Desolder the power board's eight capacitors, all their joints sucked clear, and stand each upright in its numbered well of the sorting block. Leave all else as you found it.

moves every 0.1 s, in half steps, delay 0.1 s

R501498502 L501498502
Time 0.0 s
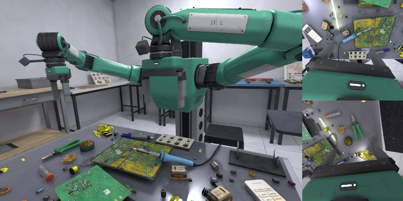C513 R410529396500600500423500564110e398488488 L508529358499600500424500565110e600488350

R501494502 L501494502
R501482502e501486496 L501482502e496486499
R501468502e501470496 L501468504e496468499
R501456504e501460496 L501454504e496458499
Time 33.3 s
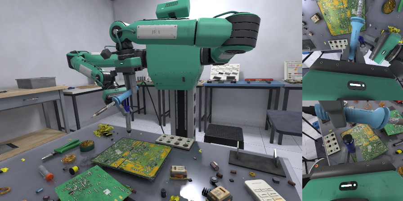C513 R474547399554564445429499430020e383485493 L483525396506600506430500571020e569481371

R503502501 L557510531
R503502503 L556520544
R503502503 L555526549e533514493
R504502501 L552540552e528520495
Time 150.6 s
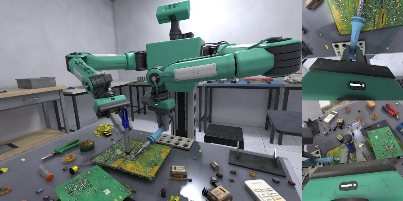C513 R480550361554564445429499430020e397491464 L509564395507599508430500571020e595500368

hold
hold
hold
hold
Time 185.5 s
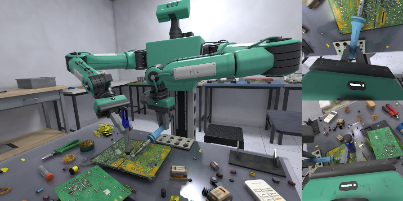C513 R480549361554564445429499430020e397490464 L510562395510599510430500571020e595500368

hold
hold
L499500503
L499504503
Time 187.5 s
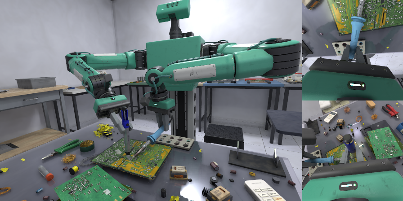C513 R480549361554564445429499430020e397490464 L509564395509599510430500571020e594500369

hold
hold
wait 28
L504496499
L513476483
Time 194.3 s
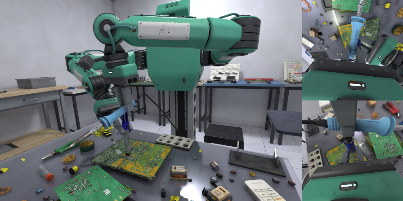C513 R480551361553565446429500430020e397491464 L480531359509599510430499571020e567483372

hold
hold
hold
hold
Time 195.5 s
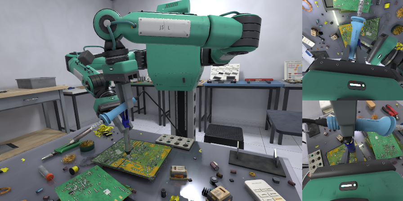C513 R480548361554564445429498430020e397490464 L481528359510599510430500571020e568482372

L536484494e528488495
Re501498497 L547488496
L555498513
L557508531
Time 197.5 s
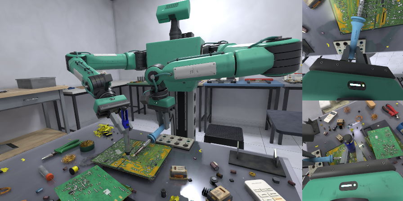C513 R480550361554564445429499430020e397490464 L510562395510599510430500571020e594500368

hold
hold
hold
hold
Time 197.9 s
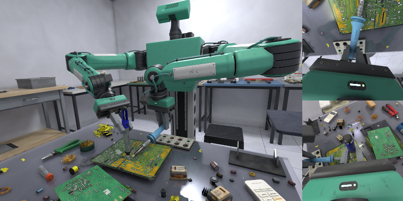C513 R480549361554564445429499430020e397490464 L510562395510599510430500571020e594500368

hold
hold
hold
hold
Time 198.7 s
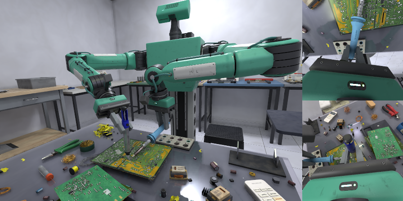C513 R480549361554564445429499430020e397490464 L510562395510599510430500571020e594500368

hold
hold
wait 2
L501500502
L499504503
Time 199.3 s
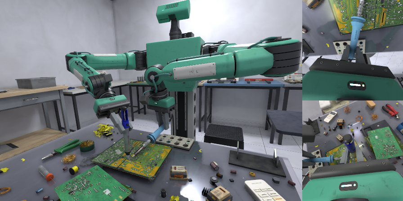C513 R480549361554564445429499430020e397490464 L510562395510599510430500571020e594500368

L499506504
L501506504
hold
hold
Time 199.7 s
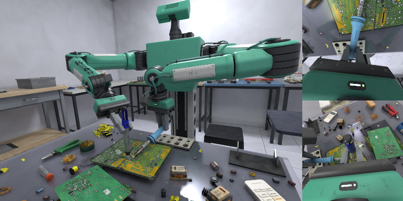C513 R480549361554564445429499430020e397490464 L509564395510599510430500571020e594501368

hold
hold
hold
hold
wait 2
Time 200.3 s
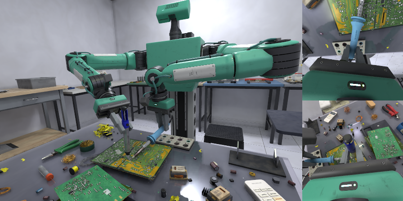C513 R480549361554564445429499430020e397490464 L509564395510599510430500571020e594501368

hold
hold
hold
hold
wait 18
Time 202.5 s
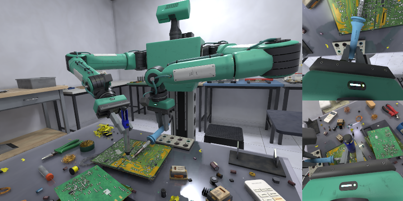C513 R480549361554564445429499430020e397490464 L509564395510599510430500571020e594501368

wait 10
L504494499
L514476485
R501498504 L520456466
R507504508 L510444450
R510510511 L492444441
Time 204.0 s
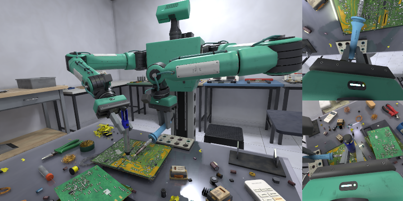C513 R480550361554564445429499430020e397490464 L512558390510599510430500571020e598497368

R507510508 L474444437
R501508504 L464446438
R501504502 L458450447e460472499
L458460457e454478501
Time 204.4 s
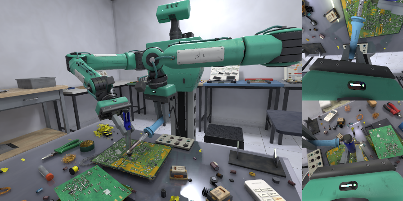C513 R481552362554564445429499430020e397491464 L506546376510599511430500571020e593491368

R501498504 L463476473e458490502
L472492486e469498502
L478498503e475498502
L484498514
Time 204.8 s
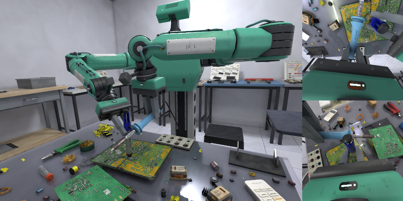C513 R481552362554564445429499430020e397491464 L499542371510599510430500571020e586489368

L491496511
hold
hold
L501498504
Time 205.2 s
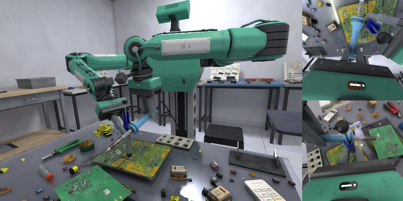C513 R480552362554564445429499430020e397491464 L497542372511599510429500571020e584488368

hold
hold
R503496501 L502474489
R503492501 L502450476
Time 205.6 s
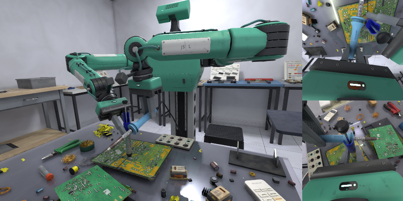C513 R480552362554564445429499430020e397491464 L497542372511599510429500571020e585488368

R502488499 L493436467
R499488498 L480434460
R497488497 L463428454
R495486498 L450428454
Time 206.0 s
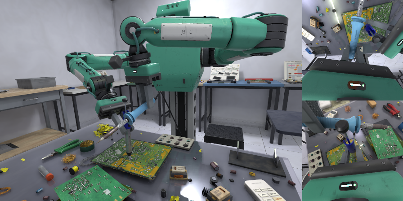C513 R480550362554564445429499430020e397490464 L494528364510599511430500571020e579481369

R497490499 L442444472
R500494500 L443474494e433480519
L463506504
L489532504
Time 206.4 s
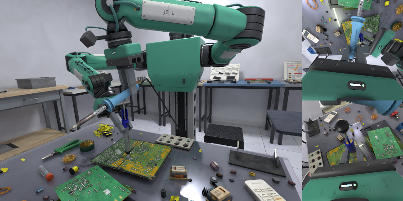C513 R480549361554564445429499430020e397490465 L482519358511599510430500571020e566477373

L501546502
L503548501
L503546503
L503544503
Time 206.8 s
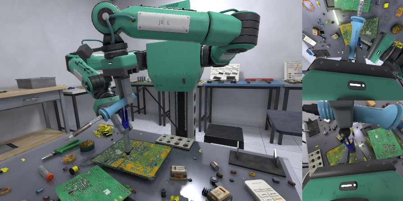C513 R480550361554564445429500430020e397491464 L481528359510599510430499571020e567482372

L503530503
hold
hold
hold
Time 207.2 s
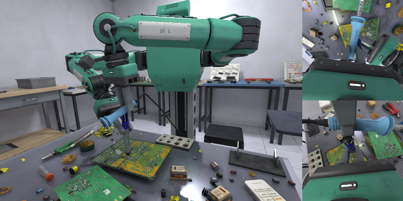C513 R480550361554565446429500430020e397491464 L481531359509599510430499571020e567484372

hold
hold
hold
hold
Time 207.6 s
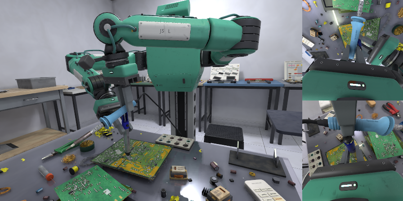C513 R480550361554565446429500430020e397491464 L481531359509599510430499571020e567484372

hold
hold
hold
hold
L503496503
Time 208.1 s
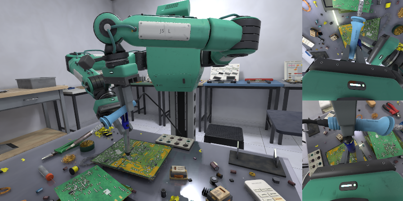C513 R480550361554565446429500430020e397491464 L481531359509599510430499571020e567484372

L505482502501500497500
L513478500
L523480498499500498500
L537482496e530490494
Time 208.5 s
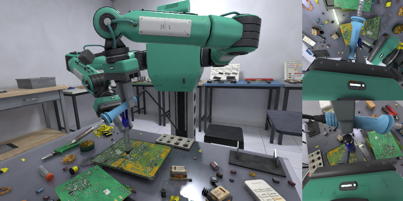C513 R480548361554564445429499430020e397490465 L483527358511599511430500571020e569482371

L547488496e539494491
L555498513e549498489
R504500501 L557508531
R504500501 L559516543
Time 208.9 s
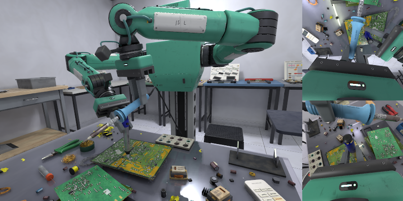C513 R480549361554564445429499430020e397490464 L494527361511599510430500571020e580481369

L557526548
R503500501 L552538552
R504498501 L547548556
L540558560
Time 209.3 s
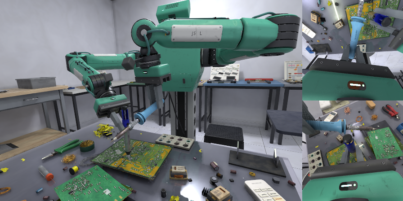C513 R480549360554564445429499430020e397490464 L506536372511599510430500571020e593486368

R503500501 L533562565e529532498
L529566566e523532500
R503500503 L522564564e511534501
Re502502495 L515558556e503534501
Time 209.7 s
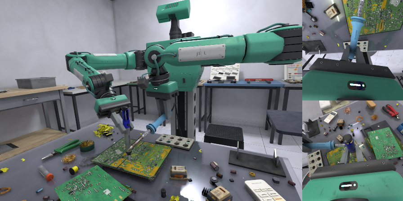C513 R481549360554564445429499430020e397490464 L512551386511599510430500571020e598493368

L506548549e498528501
L500536538
L497532528
L494522515
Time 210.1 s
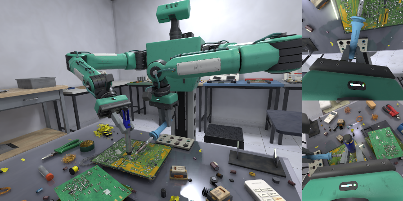C513 R481549360554564445429499430020e398490463 L512560394511599511430500571020e596498368

L493514509
L495504504
hold
hold
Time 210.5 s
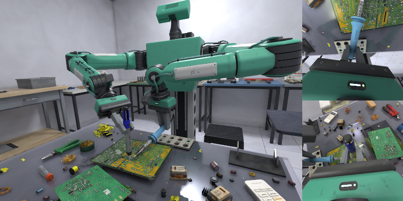C513 R481549360554564445429499430020e398490463 L511562394511599511430500571020e595500368

R503498501 L501498502
hold
hold
L499500503
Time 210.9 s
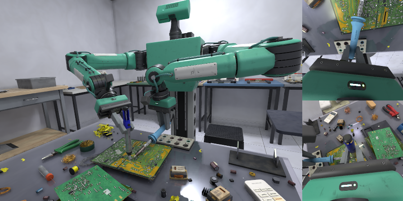C513 R481549360554564445429499430020e398490463 L511562395511599511430500571020e595500368

L497502503
L499504503
L501504504
L503502503
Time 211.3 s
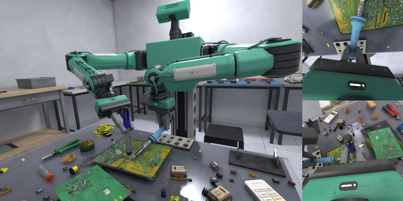C513 R481550360554564445429499430020e398490463 L510563395511599511430500571020e595500368

hold
hold
hold
hold
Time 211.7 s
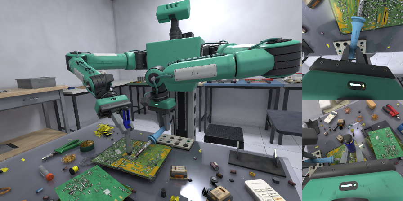C513 R481549360554564445429499430020e398490463 L510564395511599510430500571020e595500368

hold
hold
hold
hold
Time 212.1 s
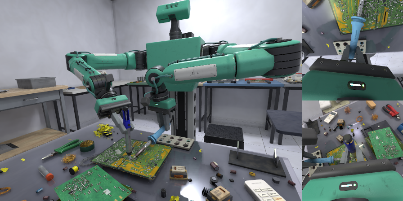C513 R481549360554564445429499430020e398490463 L510564395511599510430500571020e595500368

hold
hold
hold
hold
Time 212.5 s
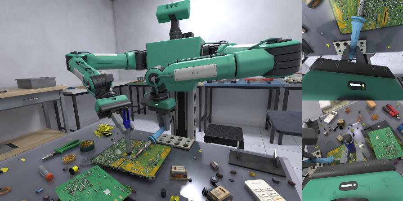C513 R481549360554564445429499430020e398490463 L510564395511599510430500571020e595500368

hold
hold
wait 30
L504494499
L511476483
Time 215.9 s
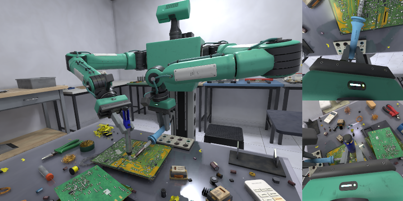C513 R481549360554564445429499430020e398490463 L510564395511599511430500571020e595500368

L518456466
R506504506 L508446451
R510510509 L494446441
R507510508 L476444436
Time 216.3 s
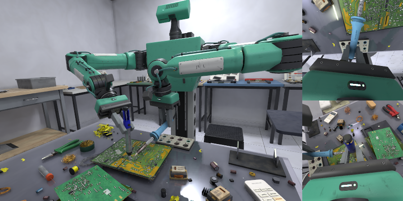C513 R482550361554564445429499430020e398490463 L512554386511599511430500571020e599495368

R501506504 L465448440e465468497
R501504504 L458450447
L458458457
L463476473
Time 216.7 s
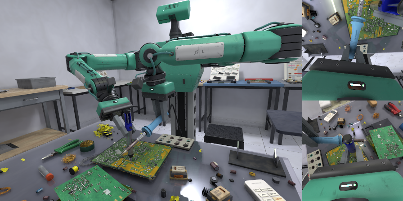C513 R482552361554564445429499430020e398491463 L505544373511599511430500571020e591489368

R503498501 L471492489
L478498503
L485498512
L493498511
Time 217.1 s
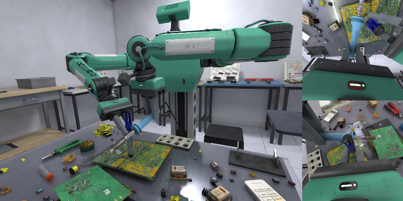C513 R482552361554564445429499430020e398491463 L498542371511599511430500571020e585489368

hold
hold
hold
hold
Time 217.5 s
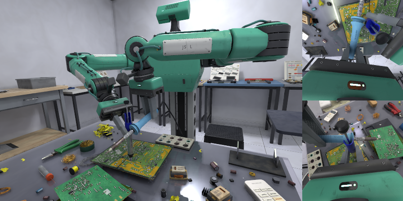C513 R482552362554564445429499430020e398491463 L498542372511599510429501571020e585489368

hold
hold
R503496501 L501474491
R503492501 L500450477
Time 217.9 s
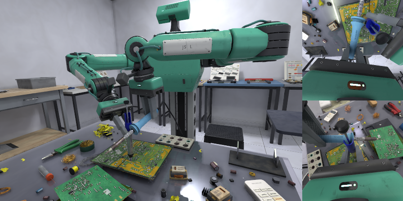C513 R482552362554564445429499430020e398491463 L498542371511599511429501571020e585488368

R502488499 L491438467
R499488498 L479436463
R497488497 L463428455e448460509
R495486498 L449428456e433458515
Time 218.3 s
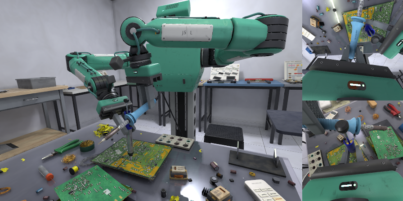C513 R482550361554564445429499430020e398490463 L495528363511599511430500571020e579481369

R497490499 L442446473e430472518
L443472494e434486518
L465488502
hold
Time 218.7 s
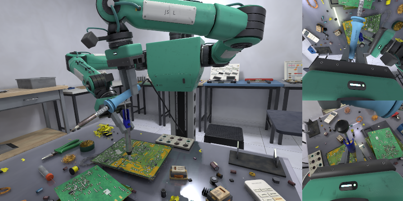C513 R481549360554564445429499430020e398490463 L482519358511599511430500571020e567476373

hold
hold
hold
hold
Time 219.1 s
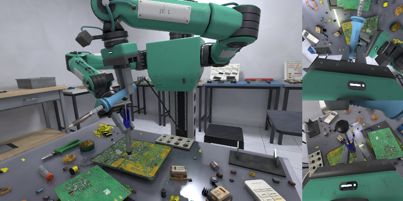C513 R481549360554564445429499430020e398490463 L482519358511599511430500571020e567476372

hold
hold
hold
hold
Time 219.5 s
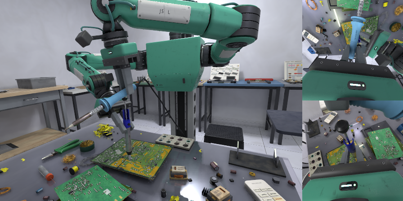C513 R481549360554564445429499430020e398490463 L482519358511599511430500571020e567476372

hold
hold
L501516504
L499536504
